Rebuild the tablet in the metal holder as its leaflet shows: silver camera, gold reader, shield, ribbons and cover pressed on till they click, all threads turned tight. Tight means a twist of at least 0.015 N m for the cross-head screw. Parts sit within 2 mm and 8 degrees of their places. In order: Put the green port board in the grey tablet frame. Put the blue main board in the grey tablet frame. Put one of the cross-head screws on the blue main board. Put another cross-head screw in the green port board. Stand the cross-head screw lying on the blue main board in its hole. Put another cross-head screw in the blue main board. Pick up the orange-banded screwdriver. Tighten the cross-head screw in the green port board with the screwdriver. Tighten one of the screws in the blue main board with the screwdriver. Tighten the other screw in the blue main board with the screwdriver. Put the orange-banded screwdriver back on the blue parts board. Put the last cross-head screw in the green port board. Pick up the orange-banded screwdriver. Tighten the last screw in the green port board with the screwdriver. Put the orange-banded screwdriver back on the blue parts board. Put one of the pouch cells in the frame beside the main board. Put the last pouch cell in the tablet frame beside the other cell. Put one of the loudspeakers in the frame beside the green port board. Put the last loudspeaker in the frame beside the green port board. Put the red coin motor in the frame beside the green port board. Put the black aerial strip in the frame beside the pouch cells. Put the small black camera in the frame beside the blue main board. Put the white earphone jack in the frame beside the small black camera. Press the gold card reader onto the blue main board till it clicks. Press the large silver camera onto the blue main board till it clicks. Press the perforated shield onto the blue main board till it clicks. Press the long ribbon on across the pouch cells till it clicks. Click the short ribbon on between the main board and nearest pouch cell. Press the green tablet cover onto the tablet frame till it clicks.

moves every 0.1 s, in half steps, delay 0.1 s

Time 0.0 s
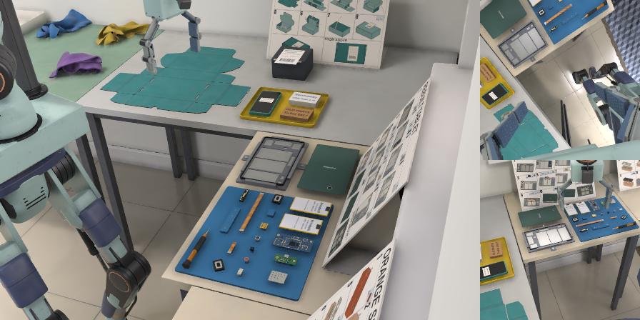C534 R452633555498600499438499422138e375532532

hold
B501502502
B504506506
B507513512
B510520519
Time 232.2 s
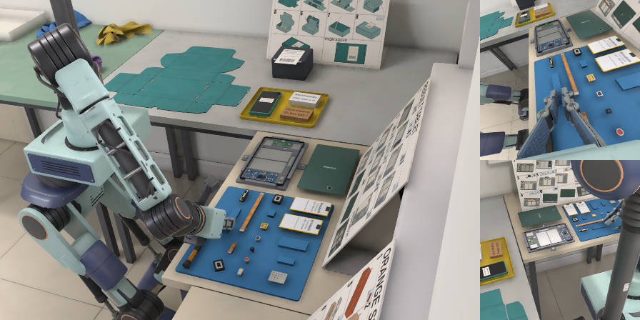C534 R477704484530567568592499460010e413593479

hold
hold
hold
hold
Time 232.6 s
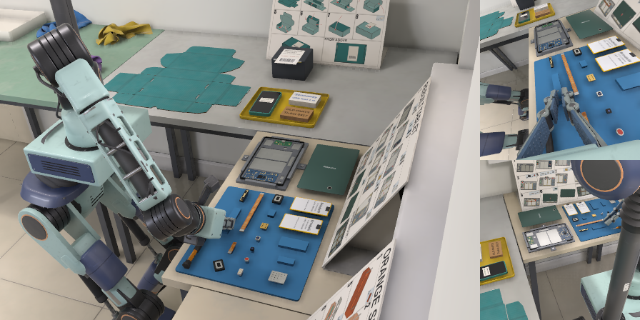C534 R477704484530567568592499460010e413593479

hold
hold
hold
hold
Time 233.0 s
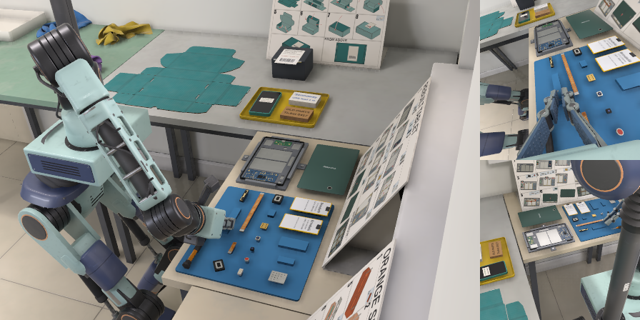C534 R477704484530567568592499460010e413593479

hold
hold
hold
R497500501500500500503
R495500502500500500503
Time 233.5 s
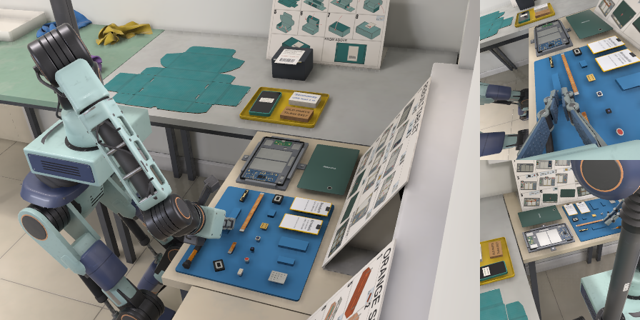C534 R477704484530567568592499460010e413593479

R495500502500500500497
hold
hold
hold
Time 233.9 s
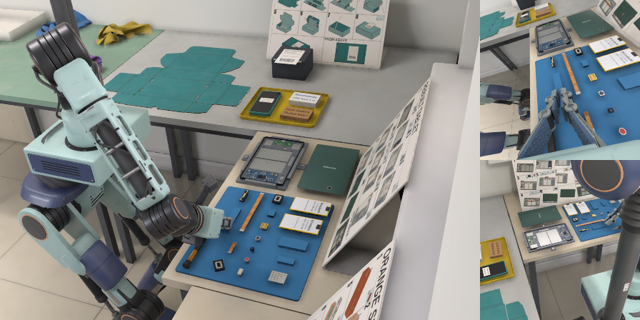C534 R476704484530567568592499460005e413593479

hold
R500500500499502502500
R500500500496502503500
R500500500497502501500
hold
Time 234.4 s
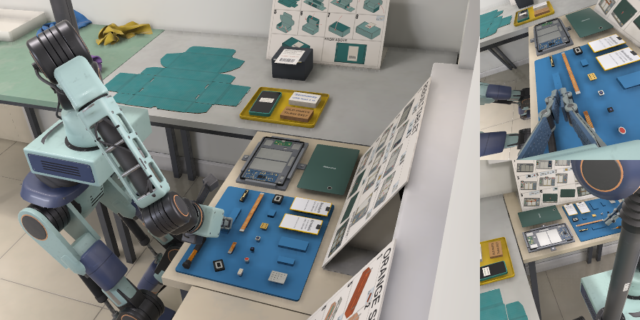C534 R477704484530569566591500459005e413592480

hold
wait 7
R500502500
R500504500
hold
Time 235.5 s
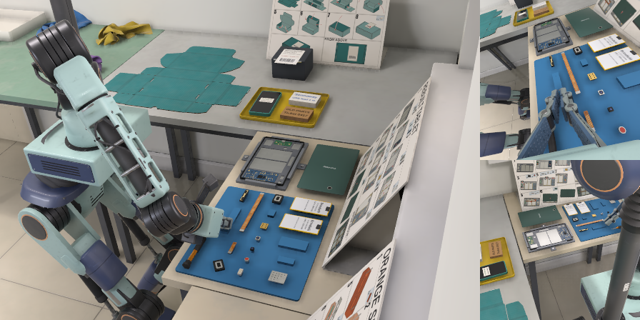C534 R476704484530569566591500458005e413592480

hold
hold
R500500500500502500500
R500500500500504500500
R500500500500504500500
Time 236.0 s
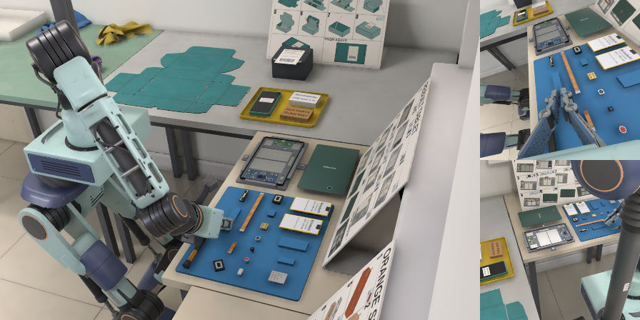C534 R477704484531569566590500457005e412592480

hold
hold
R500502500
R500504500
hold
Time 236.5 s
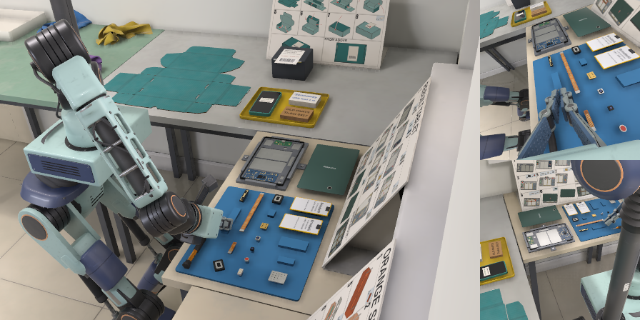C534 R477704484532568565590500456005e412592480

hold
hold
hold
hold
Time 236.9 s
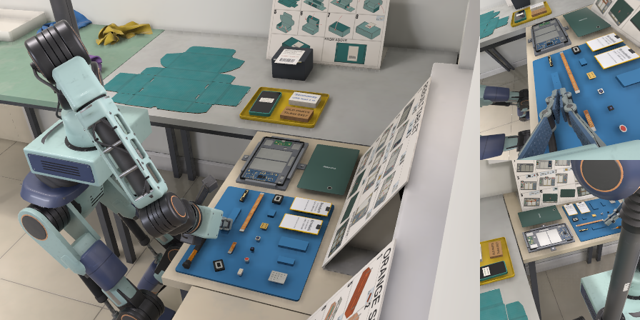C534 R477705484532568566590500456003e412592480

R500500500
hold
R499498502
hold
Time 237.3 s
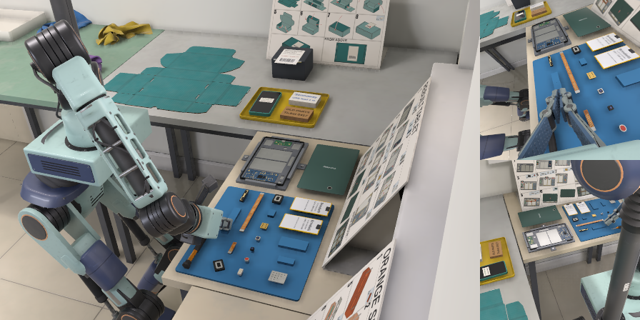C534 R477704484532569565590500456002e412592480

hold
hold
hold
hold
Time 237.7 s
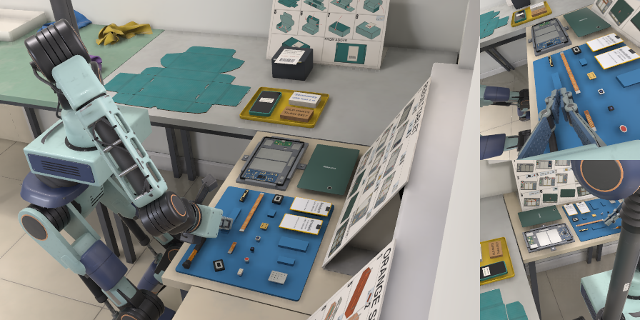C534 R476704485532569565590500456005e412592480

hold
hold
hold
hold
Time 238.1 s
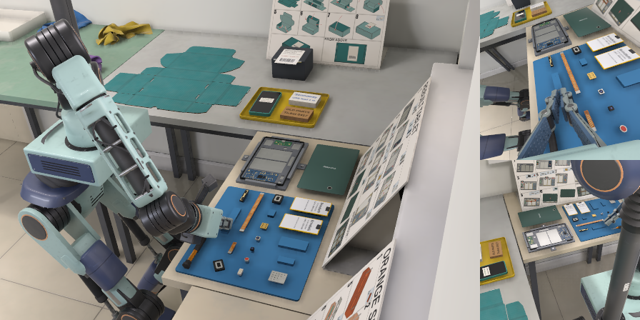C534 R476704485532569565590500456005e412592480

hold
hold
hold
hold
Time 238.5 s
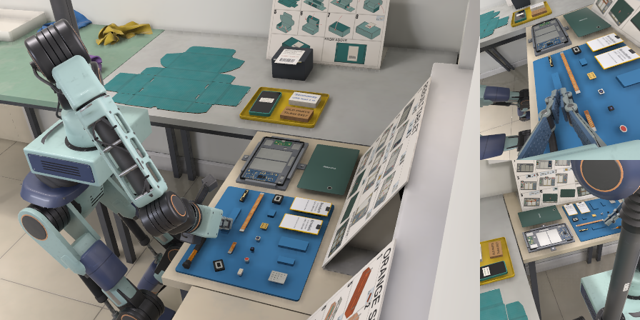C534 R476704485532569565590500456005e412592480

hold
hold
hold
hold
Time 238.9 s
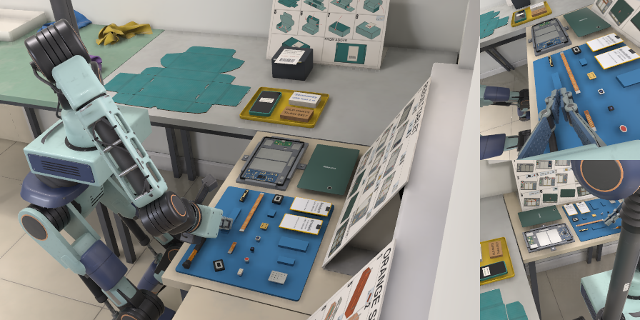C534 R476704485532569565590500456005e412592480

hold
R500498500
R500496500
hold
hold
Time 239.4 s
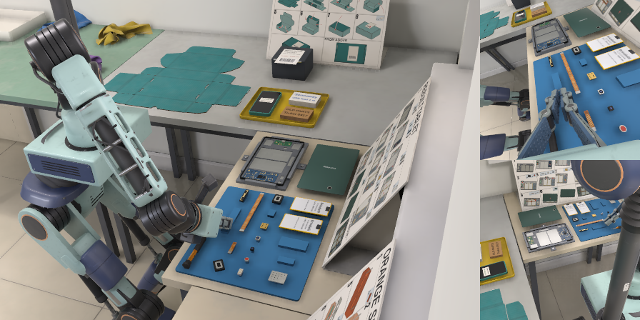C534 R476704485532569565590500456005e412591480

hold
R500500500501498498500
R500500500503496499500
hold
R502502501
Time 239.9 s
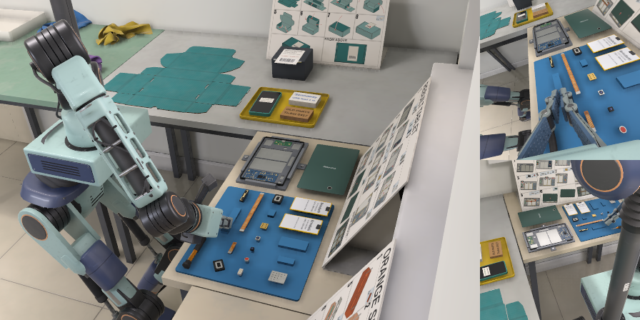C534 R476704485531568567591500458005e412592480

R500502500
R500502500
R500502500
hold
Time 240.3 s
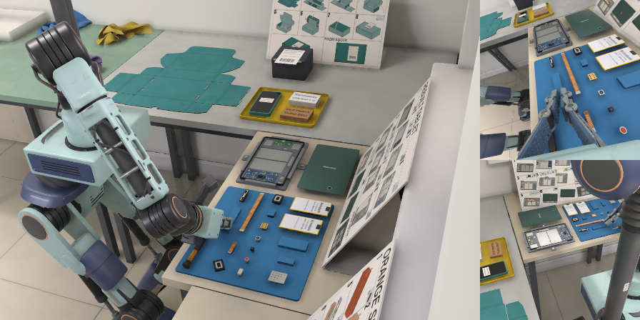C534 R477704485531568567591500458005e412593480

hold
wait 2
R500500500497502501500
hold
R500502500
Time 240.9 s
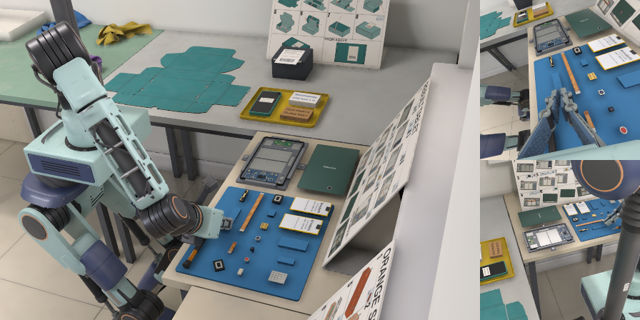C534 R477704485531568566590500457005e412592480

hold
hold
hold
hold
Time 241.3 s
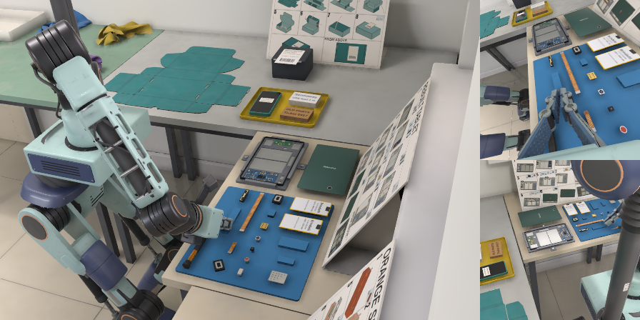C534 R477704485531568566590500457004e412592480

hold
hold
hold
hold
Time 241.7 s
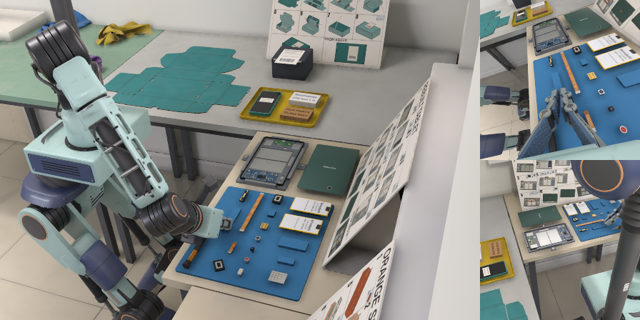C534 R477704485531568566590500457004e412592480

hold
hold
hold
hold
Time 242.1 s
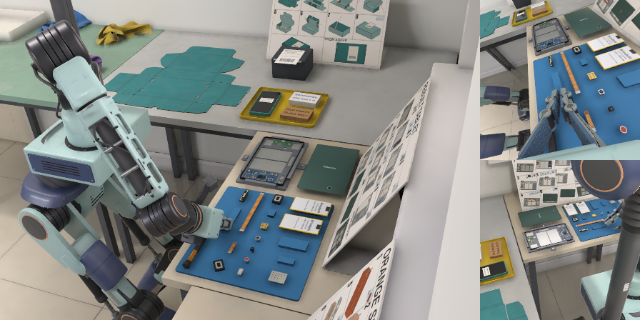C534 R477704485531568566590500457004e412592480

hold
hold
hold
hold
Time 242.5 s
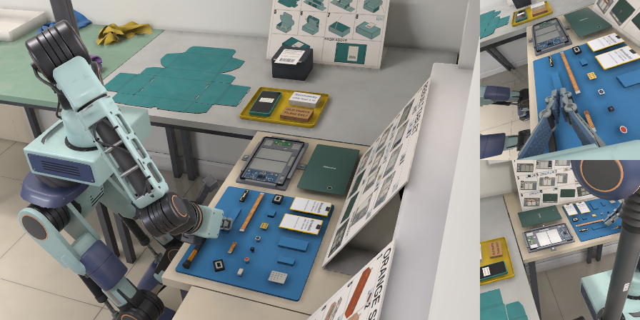C534 R477704485531568566590500457004e412592480

hold
hold
hold
hold
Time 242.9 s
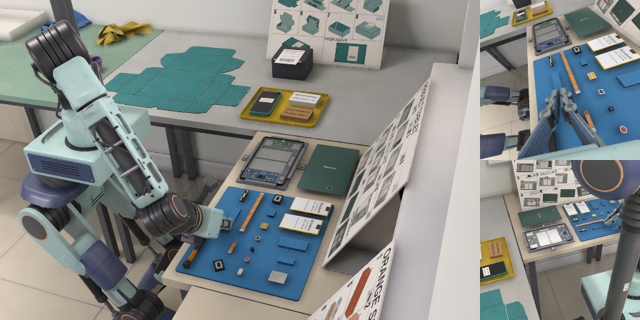C534 R477704485531568566590500457004e412592480

hold
hold
R500500500500502500500
R500500500501506498500
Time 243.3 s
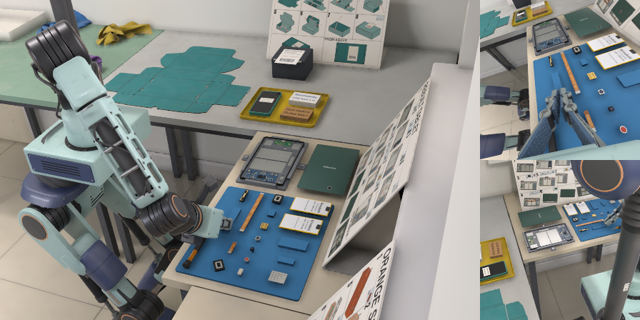C534 R477704485531568566590500457004e412592480

hold
hold
hold
hold
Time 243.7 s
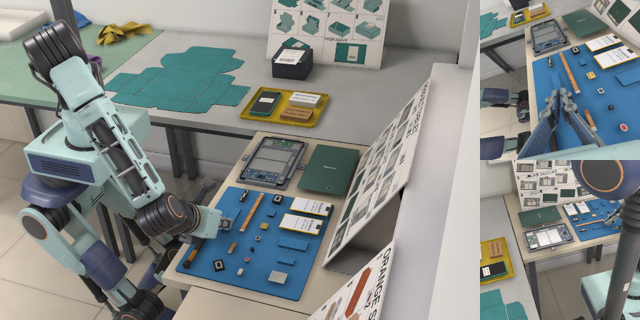C534 R477705485534568565589499455004e411592480

hold
hold
hold
hold
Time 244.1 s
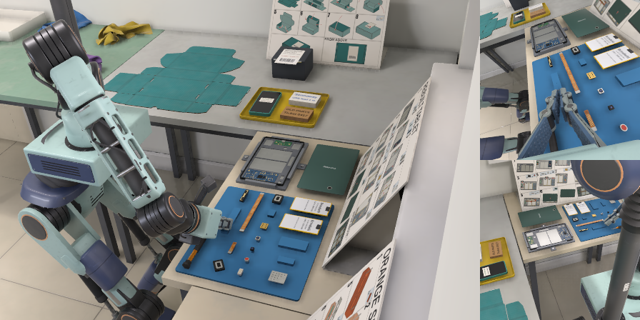C534 R477705485534568565589499455004e411592480

hold
hold
hold
hold
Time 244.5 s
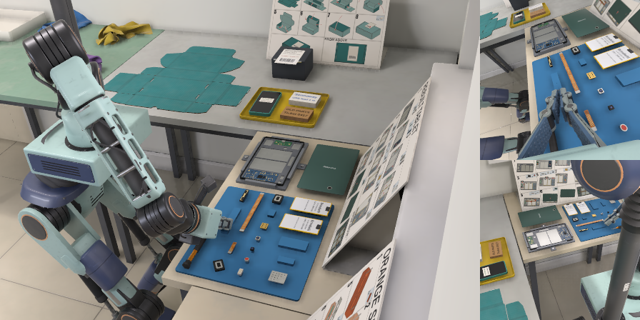C534 R477705485534568565589499455004e411592480

hold
R500500500502500501500
hold
hold
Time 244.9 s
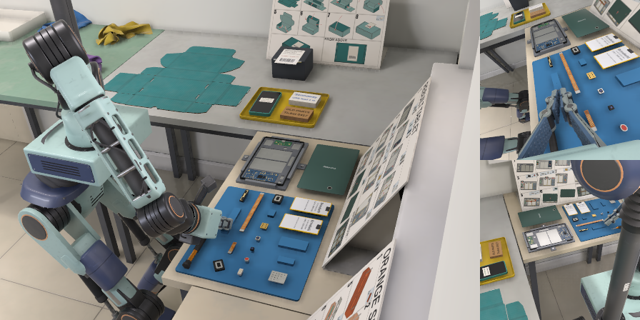C534 R477704485533568566589500455004e411592480

hold
R500500500501500498500
hold
R500500500503500499500
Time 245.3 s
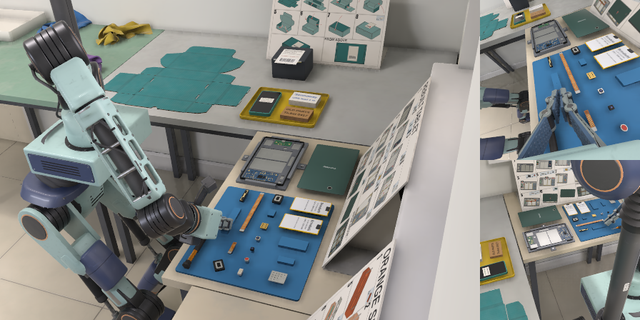C534 R477705485534567566589499455004e411593479

hold
R500500500500500500500
hold
hold
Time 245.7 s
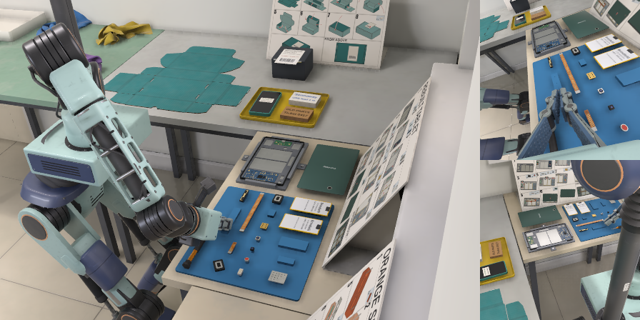C534 R477705485534567566589500455004e411593479

hold
hold
hold
R500498500
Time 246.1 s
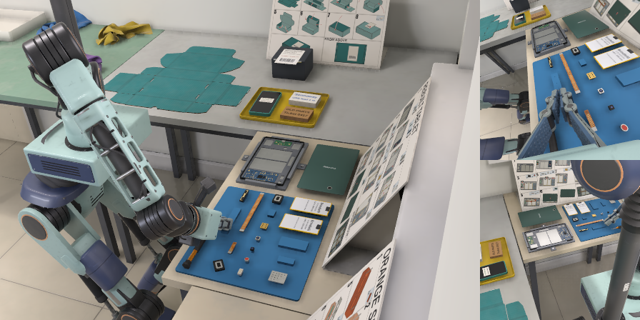C534 R477705485534567566589500455004e411593479

hold
R500496500
R500496500
R500494500
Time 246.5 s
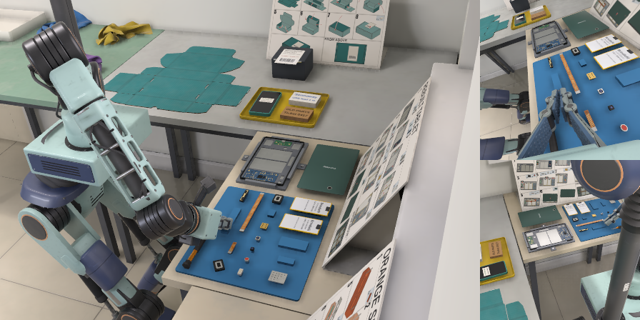C534 R477704485534567566589500455004e411592479

R500494500
hold
hold
hold
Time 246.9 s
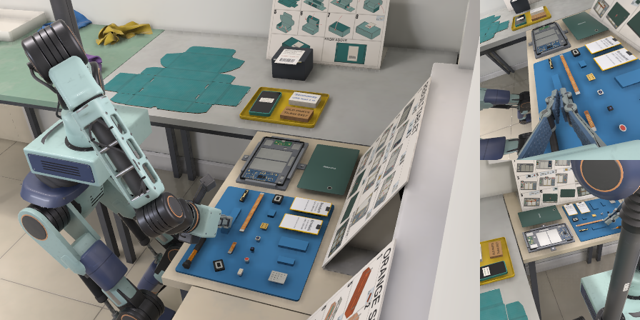C534 R476703485534567566589500455004e411592480

hold
hold
hold
hold
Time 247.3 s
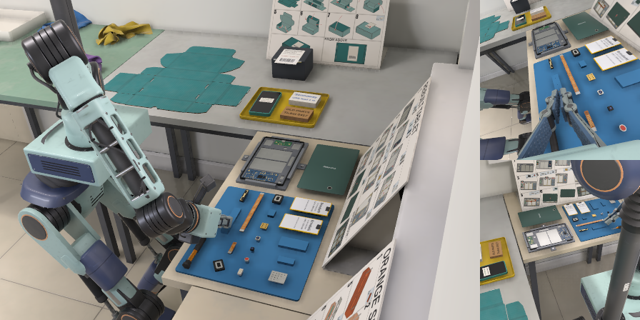C534 R476703485534567566589500455004e411592480

hold
hold
hold
hold
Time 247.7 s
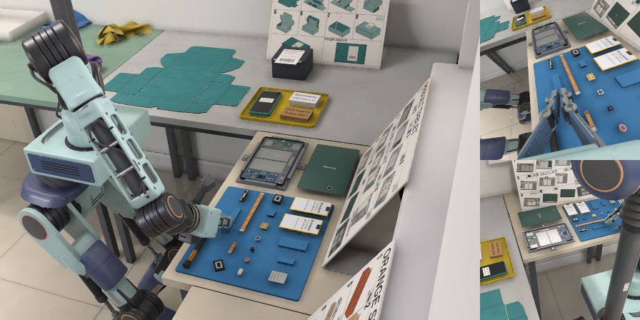C534 R477703485534567566589500455004e411592480

R505492509
R508486520
R515484538500498500500
R520488554
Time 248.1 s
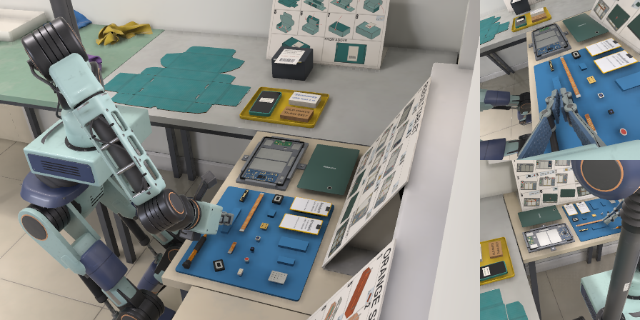C534 R478701488534567566589500455004e411589482

R528490571500498500500
R532492585
R535494593502498501500
R537494593503496499500
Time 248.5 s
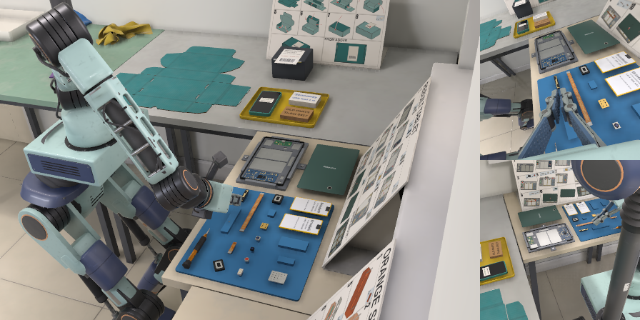C534 R484699504533567567590500456004e415585487

R537496593e528486525
R537498593
R538500596500498500500
R536500595
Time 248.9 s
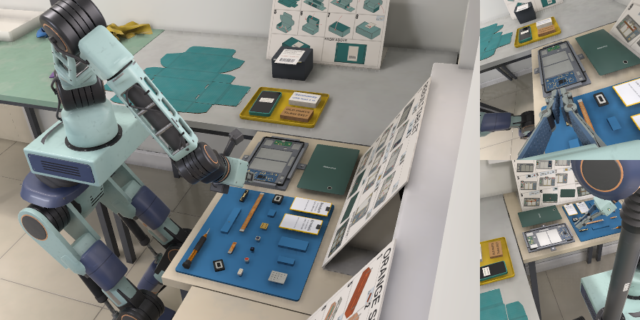C534 R493699525532566568591500458004e421582492

R536500595501498498500
R536502595501498498500
R536504595503496499500
R537506593
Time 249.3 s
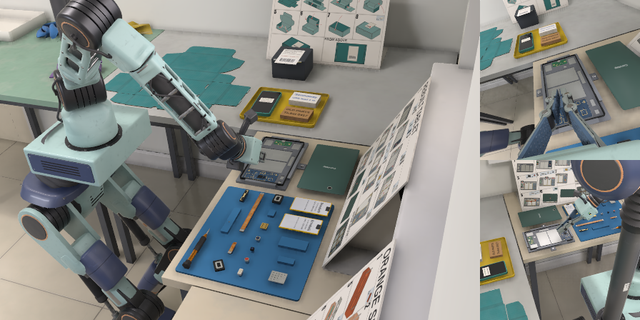C534 R501699547530565569592500460004e429584495

R537508589
R532508585500498500500e544514519
R528510571e542516518
R523512558e535518510
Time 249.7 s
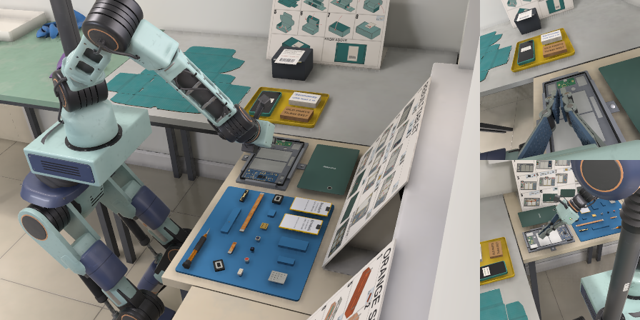C534 R509701566529565570593500462004e439587499

R516514536501500498500e524520501
R509514522
R504508511
hold
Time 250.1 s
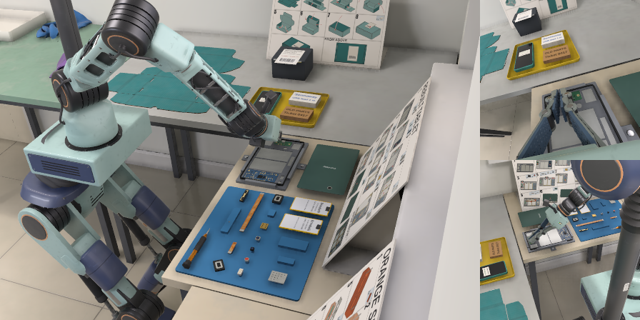C534 R512704574529565571593500462004e443591499

R500500500
hold
hold
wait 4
R500500500500502500500
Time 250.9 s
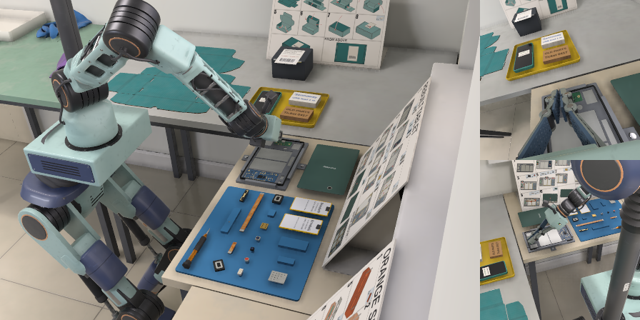C534 R512704574529565571593500462004e443591499

R500502500497504501500
hold
R499500502500500500500
R500502500
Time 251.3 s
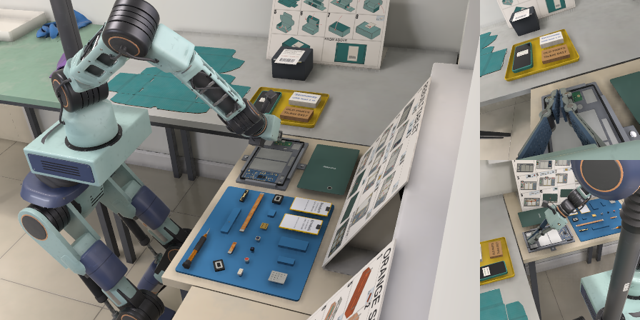C534 R512704574530565570592500461004e443590499

R500504500503500499500
R500504500
R501502498498500499500
R500502500489500504500
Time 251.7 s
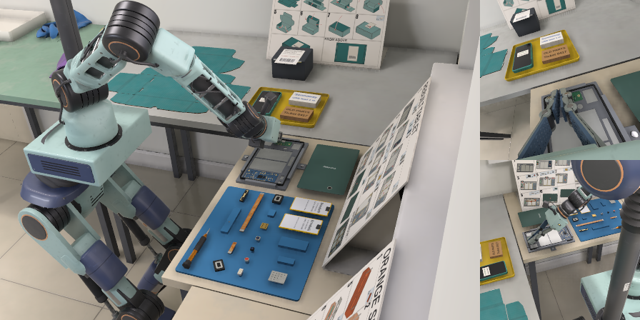C534 R512705574530565570592499461004e443592498

R500502500483500507500
R501500503487500505500
R500500500495500502500
R498500499502500501500
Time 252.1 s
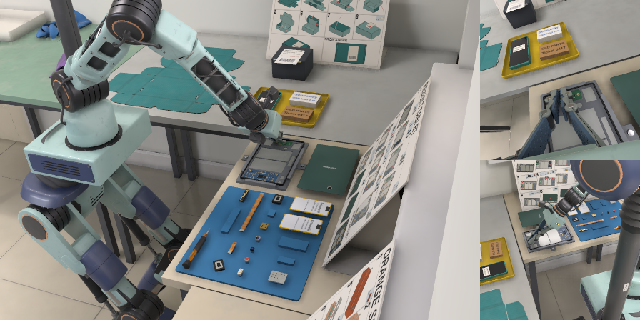C534 R512705574528572564592499461005e444586506

R500502500505500498500
hold
hold
R502500501
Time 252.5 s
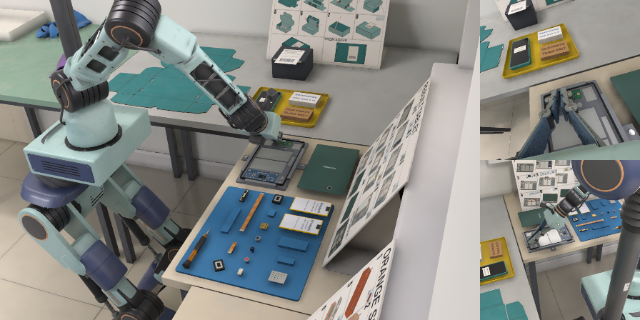C534 R512705574529570566592499461005e444587503

R502496501
R500494500
R499494502
R500496500
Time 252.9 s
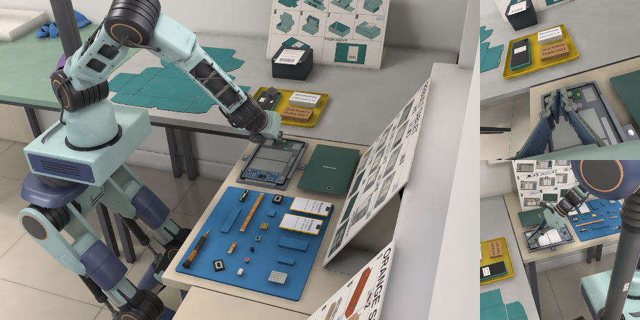C534 R512704574529570566592499461005e443586504

R500498500
hold
hold
R502502505486498506495
R504502511472496513500
